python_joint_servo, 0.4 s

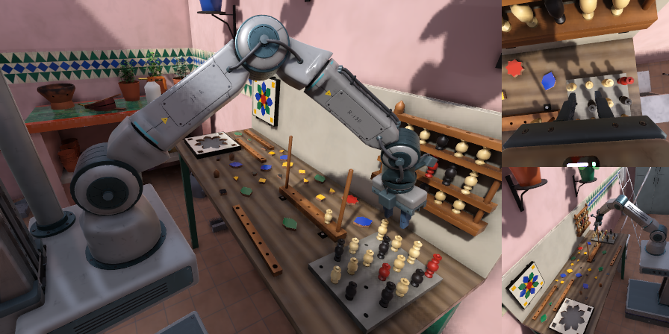R joints 10 50 -28 84 46 39 -51, 655 -288 132, 33 -5 -94, -15 -99 0, 35. Torso joints 557. Base. Camera 48 -505 564, 50 73 -48, 83 -56 1
arm.servo_j([0.174, 0.869, -0.497, 1.471, 0.801, 0.678, -0.894])
arm.gripper.move(0.035)
torso.move(0.557)
base.move(0.000, 0.000, 0.000)

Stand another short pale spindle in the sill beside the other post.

arm.servo_j([0.218, 0.956, -0.478, 1.349, 0.806, 0.711, -0.907])
